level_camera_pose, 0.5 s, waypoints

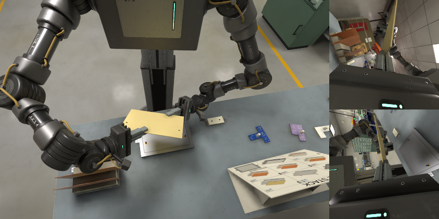R -74 609 269, 71 40 57, -8 86 -50, 2. L 21 677 371, -74 -38 -55, 8 -87 49, 2. Base. Camera 1717, 0 86 51, 100 0 0
R481652317571540557492586450002 L505669343426462445508413549002 B500500500

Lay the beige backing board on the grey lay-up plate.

R481652317572540558492586450026 L505669343426462445508413549000
